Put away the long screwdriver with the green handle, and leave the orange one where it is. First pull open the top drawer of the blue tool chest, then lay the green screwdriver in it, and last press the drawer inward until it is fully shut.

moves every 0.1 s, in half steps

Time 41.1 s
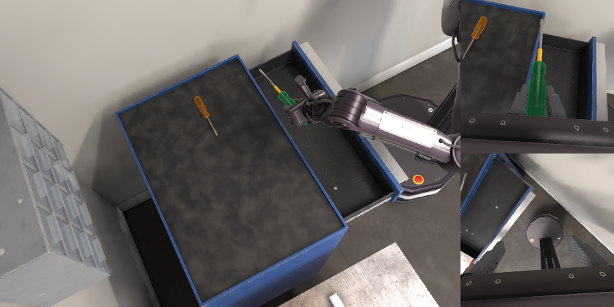C566 R558709482500600500532500595110e628651514 L522774407465577553584501555027e615735347

L550516530500516500500e519498494
L549524527501514498500e520504497
L545532524501510498500e520514500
L534538521500506500500
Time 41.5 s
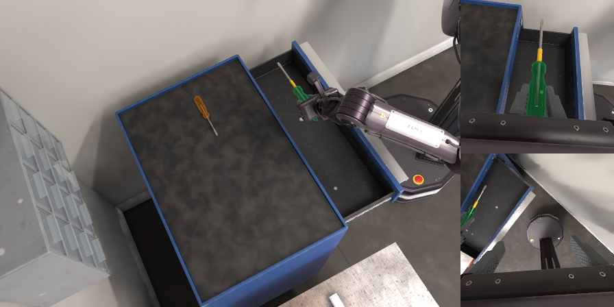C566 R558709482500600500532500595110e628651514 L532780413471577557589500546027e620737346

L528544516
L519548512
L511548506
L508544503
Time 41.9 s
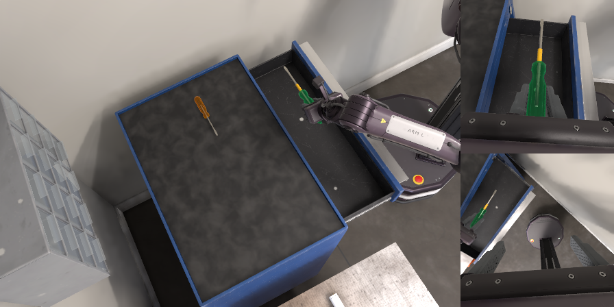C566 R558709482500600500532500595110e628651514 L536790415471577557590500545027e624740347

L505540504
L502534501
L500528500
L503522500
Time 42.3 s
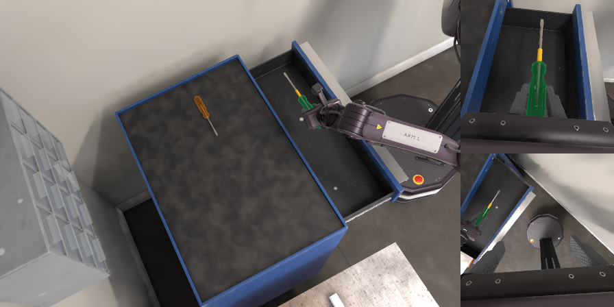C566 R558709482500600500532500595110e628651514 L536799415471577557590500545027e624741347

L503514500
L503510500
L503504500
L504500501
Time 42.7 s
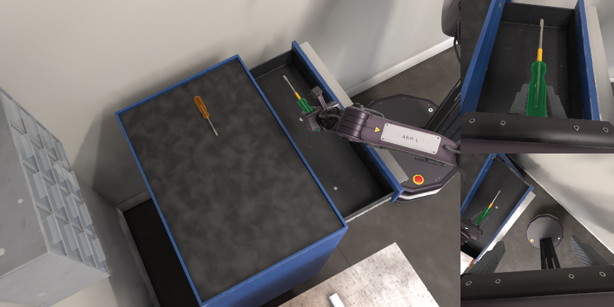C566 R558709482500600500532500595110e628651514 L536802415471577557589500545027e624742347

hold
hold
L503500502
L502502501
L502508501
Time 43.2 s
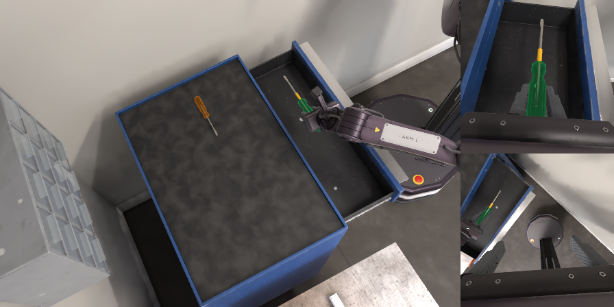C566 R558709482500600500532500595110e628651514 L536803415471577557589500545027e624742347

L502514501
L502520501
L503528500
L504536498
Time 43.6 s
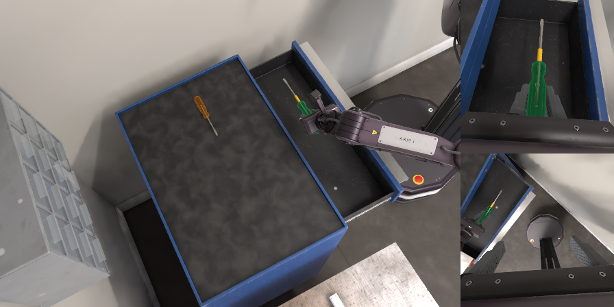C566 R558709482500600500532500595110e628651514 L535808415472577557590500545027e624742348

L501538498
L503542500
L503546500
L502542501
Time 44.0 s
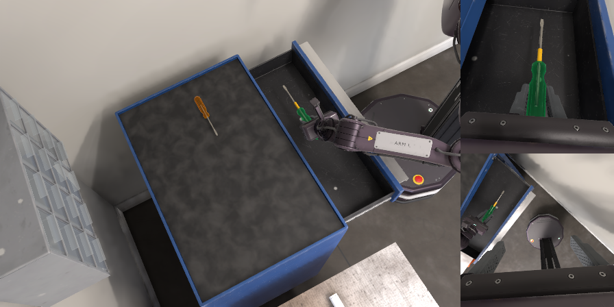C566 R558709482500600500532500595110e628651514 L535818415471577557590500545027e622744349

L503534502
L504524501
L504514501
L504508501
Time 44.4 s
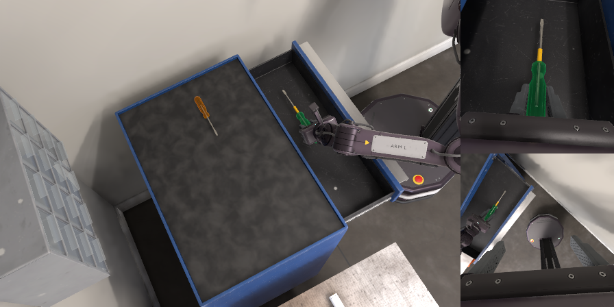C566 R558709482500600500532500595110e628651514 L535825415471577557589500545027e622747350

L504504501
L504502501
L504502501
hold
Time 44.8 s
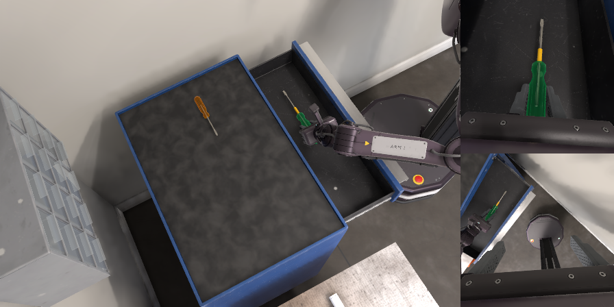C566 R558709482500600500532500595110e628651514 L536826415471577557589500545027e622747350

L502498501
L502498501
hold
L503498500500500500525
hold
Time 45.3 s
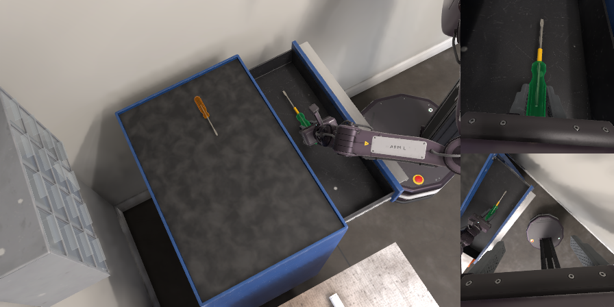C566 R558709482500600500532500595110e628651514 L535826415471577557589500545027e622747351

hold
L503496502
hold
hold
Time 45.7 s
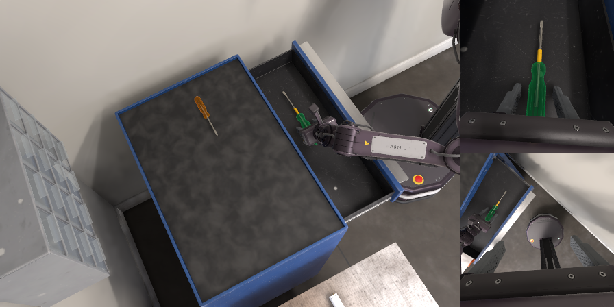C566 R558709482500600500532500595110e628651514 L535826415471577557589500545052e622747350

hold
L503496500
L502494501
L502488501
L502484501
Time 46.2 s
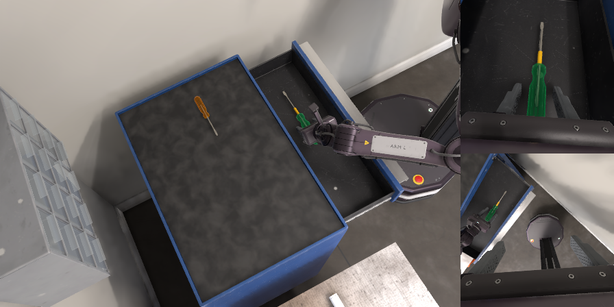C566 R558709482500600500532500595110e628651514 L535825415471577557589500545052e622747350

L504480501
L504476501
L503472500
L502468501e500494497
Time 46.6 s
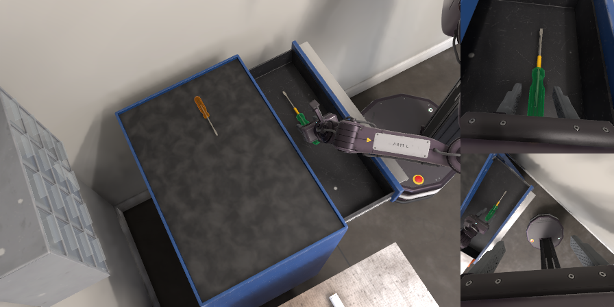C566 R558709482500600500532500595110e628651514 L535819415471577557589500545052e622744349

L502464504e501496498
L505462504
L505462506
L504464508
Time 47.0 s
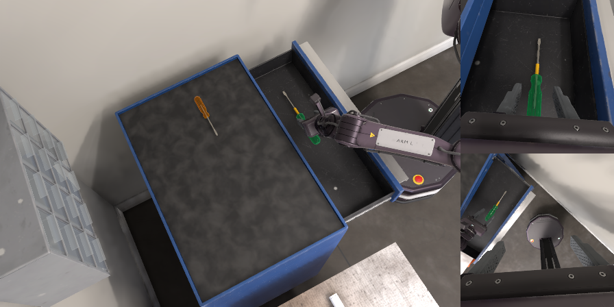C566 R558709482500600500532500595110e628651514 L535811416471577557589500545052e623743348

L506466509
L507466510502498501500
L506464515504492501500
L508466519506488499497
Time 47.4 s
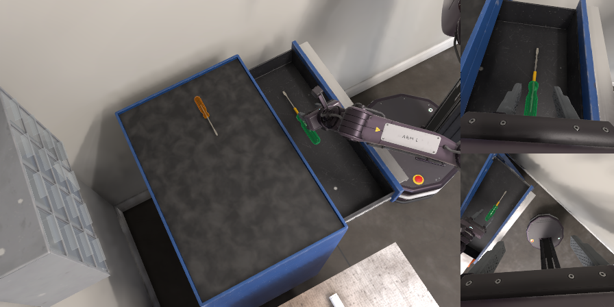C566 R558709482500600500532500595110e628651514 L536804418469575558587499548052e625743348

L512470521507486500500
L513472522507482500500
L514476525510480500500
L514480528510480500500
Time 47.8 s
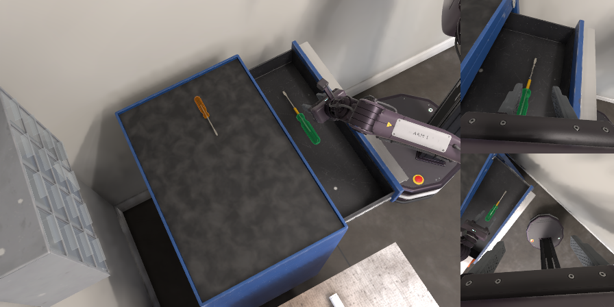C566 R558709482500600500532500595110e628651514 L539799423461572558580495560049e631747349

L515484526510478500489
L517484528512478501483
L518488529512476501500
L517490528512474501494
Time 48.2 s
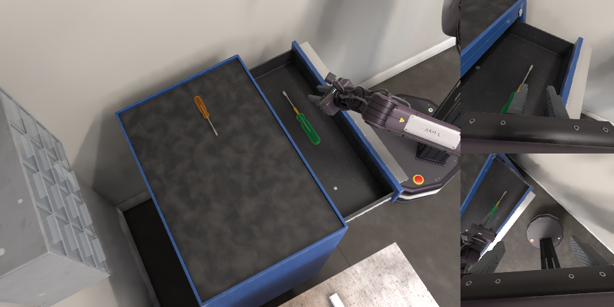C566 R558709482500600500532500595110e628651514 L542796430450567555568490573026e640753353

L518490529513474500500
L519492532513474500494
L517492530513474500500
L518494529513472500494
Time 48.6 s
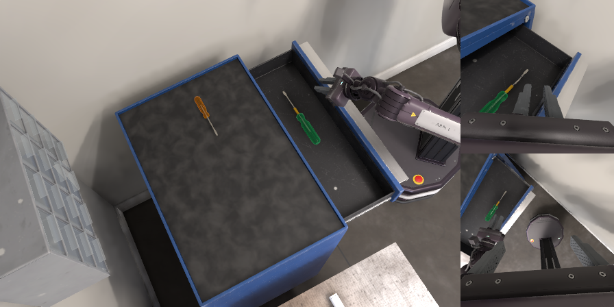C566 R558709482500600500532500595110e628651514 L545794436440562550551482584014e649758359

L519496527513472500500
L519498527514472501495
L519498527514470501500
L521500526514470501500
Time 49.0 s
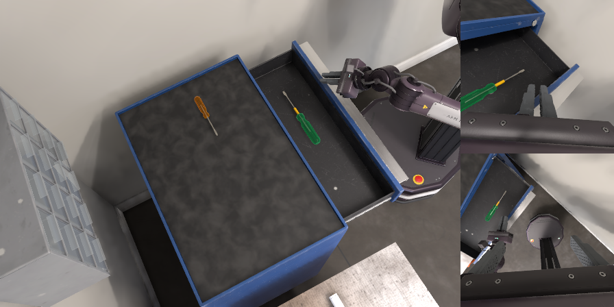C566 R558709482500600500532500595110e628651514 L549794442429557542531472591008e661764369

L521500526513472502500e563520570
L519500522512474501500e552516564
L513498512507482500500e512502514
L505498504503494500503e473488462
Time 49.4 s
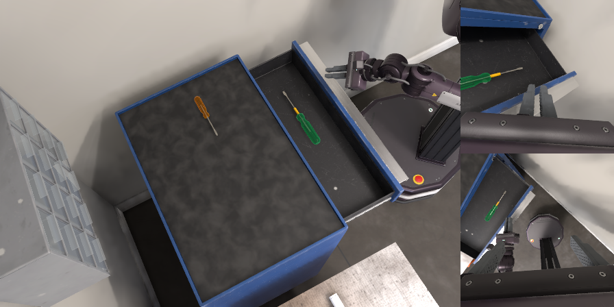C566 R559709482500600500532500595110e628651513 L552794446423554534517465592008e671766379

L501500498500500500503e455482441
L500500500500500500503e450480440
L502498501500500500503e447478445
L503496502500500500495e446476449
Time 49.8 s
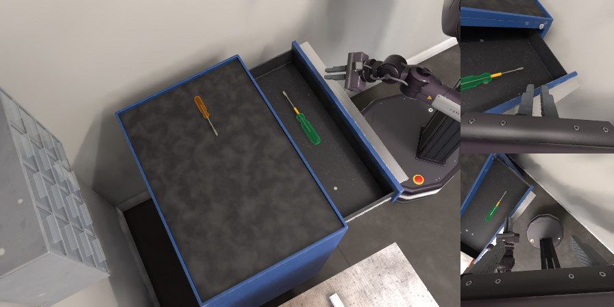C566 R558709481500600500532500595110e628651513 L552795445423554534517465592011e661761366

Le443474452
Le441470455
Le439470461
Le438470466
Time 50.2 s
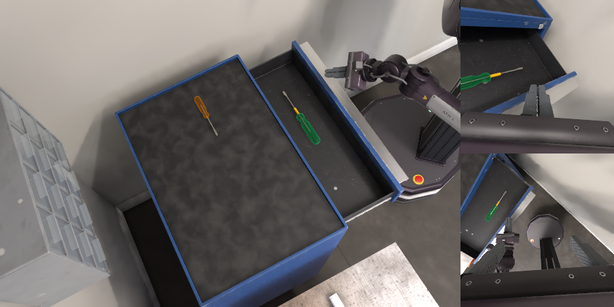C566 R558709482500600500532500595110e628651514 L552794445423554534517465592002e648755356

L503500502499498502495e442476474
L510500510504488501500e486518512
L518504519510478500500e536566555
L524506528512474501500
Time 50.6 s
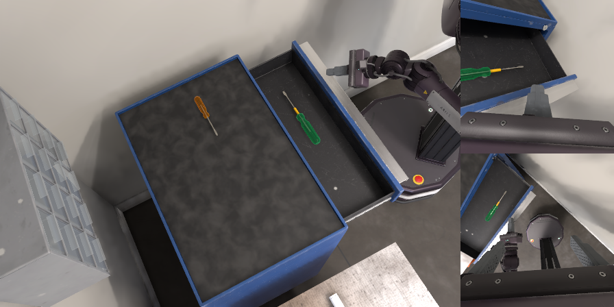C566 R558709481500600500532500595110e628651514 L554795448420553528506460592000e646759358

L524506528512472501500
L522508524513474500500
L520512523513474500500e529546575
L519516522510474500500e523540572
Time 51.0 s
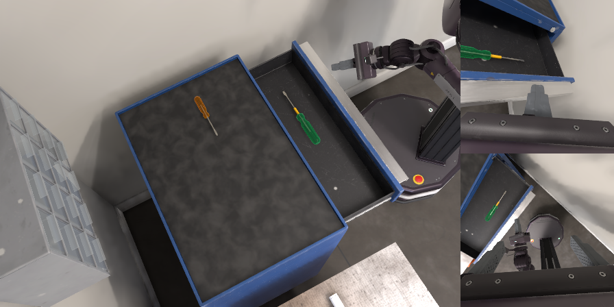C566 R559709482500600500532500595110e628651514 L558798453415551516488452587000e656773377

L520518520510476500500e527530568
L521520518510478500500
L520524517510480500500
L514526511510482500500
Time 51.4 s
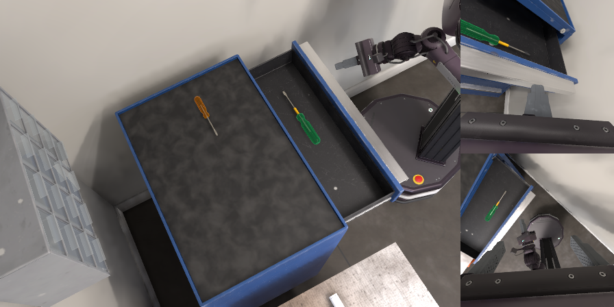C566 R559709482500600500532500595110e628651513 L562803457414550506474445580000e661777390

L509528504507484500500
L504526501506486499500
L504522501506490499500
L503518500504492501500
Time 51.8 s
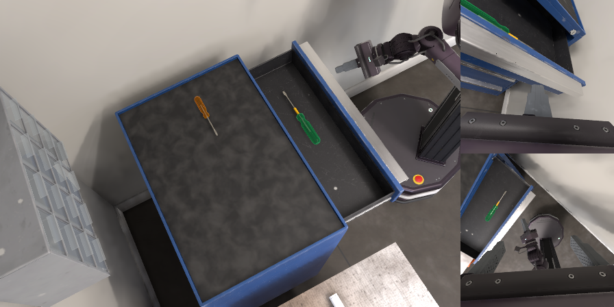C566 R558709482500600500532500595110e628651513 L563809457413550500466442574000e663779395

L503514500503494500500
L504508501500496500500
L504504501500498500500
hold
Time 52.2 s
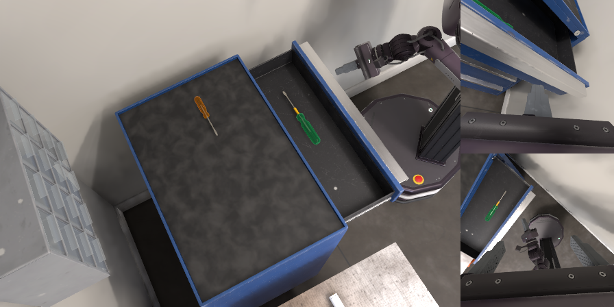C566 R558709482500600500532500595110e628651513 L563811457413550498464441572000e664779397

hold
hold
hold
hold
L500500500
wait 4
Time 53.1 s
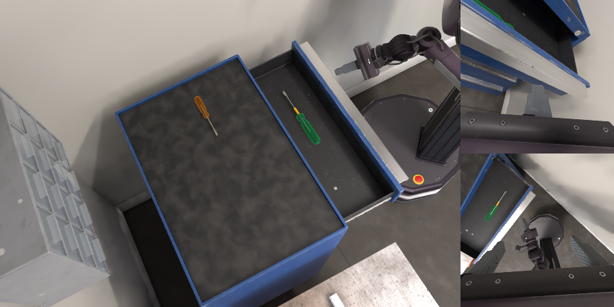C566 R558709482500600500532500595110e628651513 L563811457413550498464441573000e663779397

L500500500
L497500498
L495500496
L492498497
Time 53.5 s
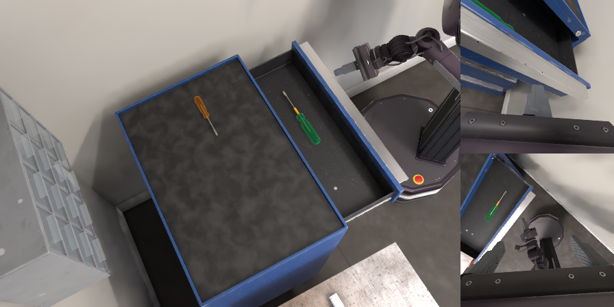C566 R558709482500600500532500595110e628651513 L562811456413550498464441573000e663779396

L489498494
L488498493
L485498494
L482498491
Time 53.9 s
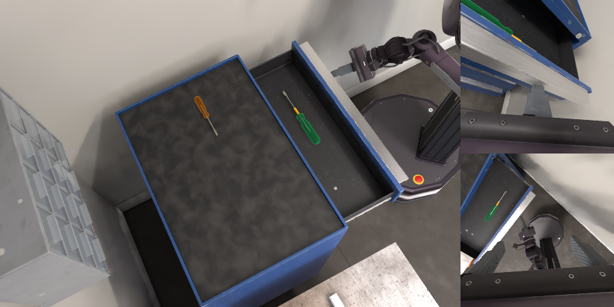C566 R559709482500600500532500595110e628651513 L559811455414550498464441573000e661780396

L476498489
L471498485
L468500486
L465500483
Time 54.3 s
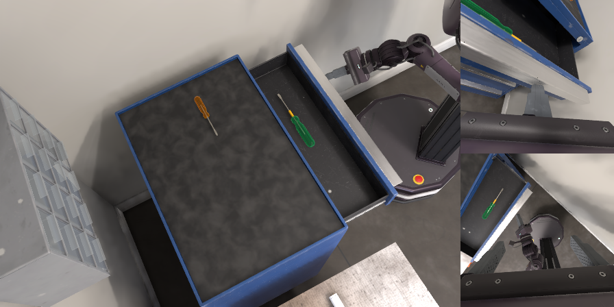C566 R559709482500600500532500595110e628651513 L554811452414550498464441573000e658780394

L463500482
L462498481
L463498479
L463498479
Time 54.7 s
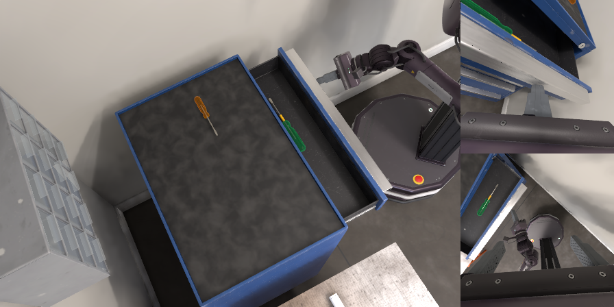C566 R559709482500600500532500595110e628651513 L545811448414550498464441573000e653781392

L463498479
L463498479
L463496479
L464496478
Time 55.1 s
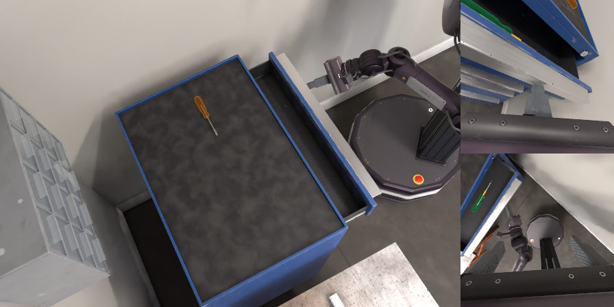C566 R559709482500600500532500595110e628651513 L537811444414551498464441573000e649781390

L464496478
L464496478
L463496479
L461496478
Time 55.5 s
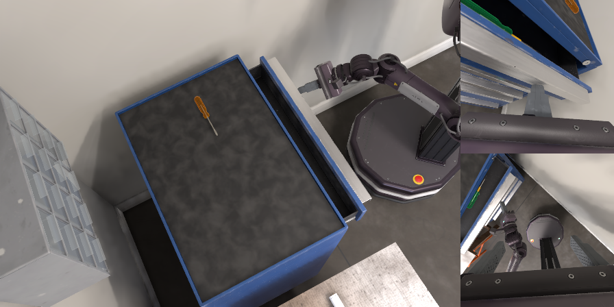C566 R559709482500600500532500595110e628651513 L529811440414551498464441573000e644781388

L461496478
L463496479
L464494481
L468496483
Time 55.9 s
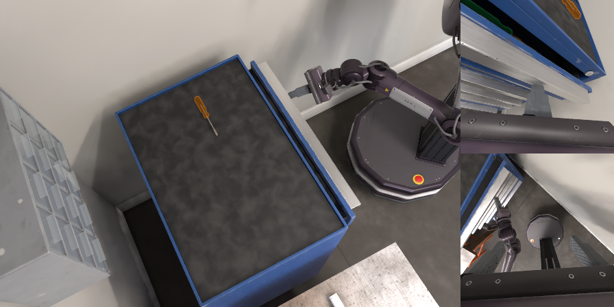C566 R558709482500600500532500595110e628651513 L521811436414551498464441573000e640781386

L469496484
L472496487
L477496488
L478496489
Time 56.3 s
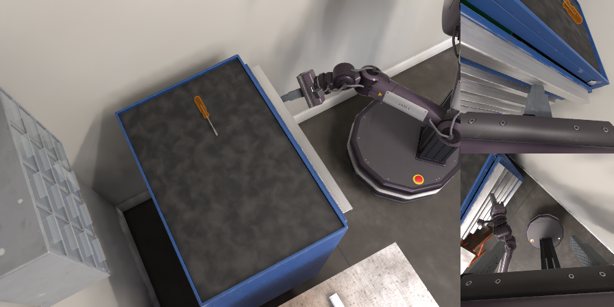C566 R559709482500600500532500595110e628651514 L515811433414550498464441573000e637782386

L480496490
L486498492
L492500497
L494498498
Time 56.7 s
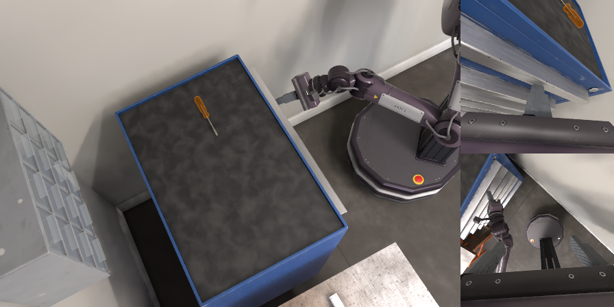C566 R558709482500600500532500595110e628651514 L511811431414550498464441573000e635782386

L492496497
L491498496
hold
hold
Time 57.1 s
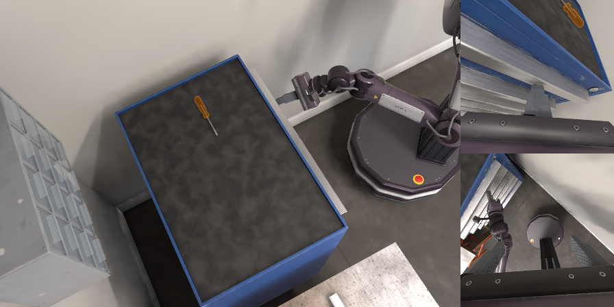C566 R559709482500600500532500595110e628651513 L511811431414551498464441573000e634782386

L494498498
L500498500
L509498504
L520496510500500500514
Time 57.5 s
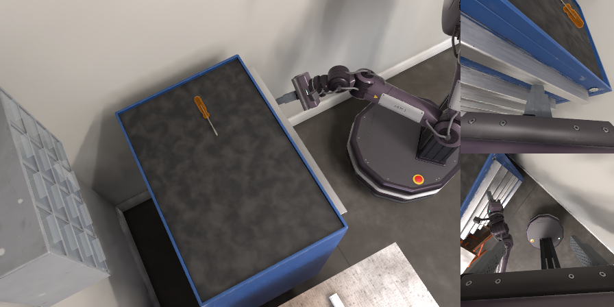C566 R558709482500600500532500595110e628651513 L512811431414550498464441573000e635781386

L536494519500500500510e518502509
L545490524499500502532
L548488523
L548486523500500500540
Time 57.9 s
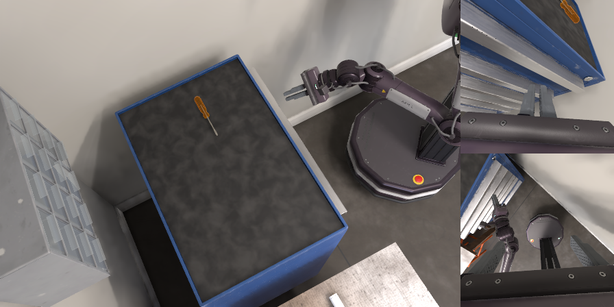C566 R559709482500600500532500595110e628651514 L520810435413550498464441573010e639781387

L545484524500500500540
L543482523500498500540
L546482522500498500540
L544478521500500500540
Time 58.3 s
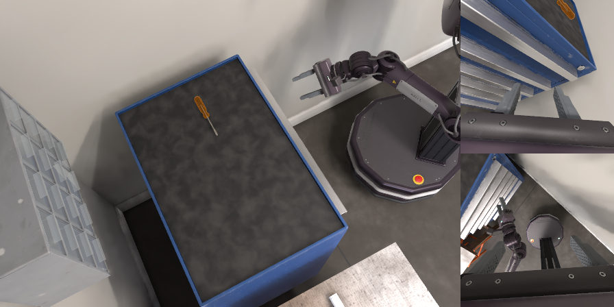C566 R558709482500600500532500595110e628651514 L530806440414550498464441572062e644782388

L543476520500500500538
L538478519500500500533
L531480516
L523484512
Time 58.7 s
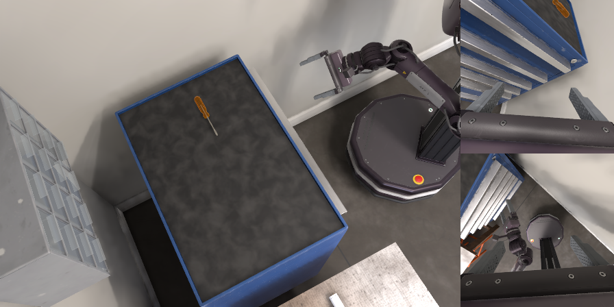C566 R559709482500600500532500595110e628651514 L538802444414550498464441573110e647782390

L516488509
L511492508
hold
hold
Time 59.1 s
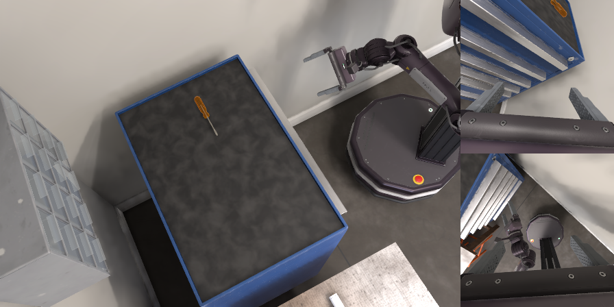C566 R558709482500600500532500595110e628651514 L540800446414550498464441573110e648782392

hold
hold
hold
hold
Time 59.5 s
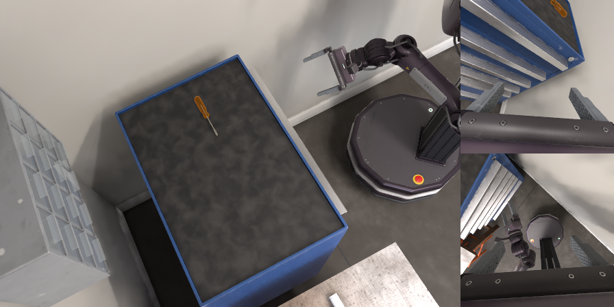C566 R558709482500600500532500595110e628651514 L540800446414550498464441572110e648782392

hold
hold
hold
hold
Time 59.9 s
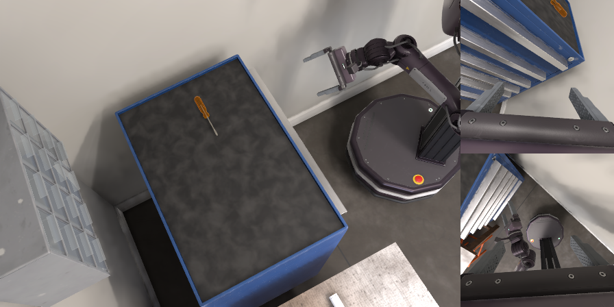C566 R558709482500600500532500595110e628651514 L540800446414550498464441572110e648782392

done
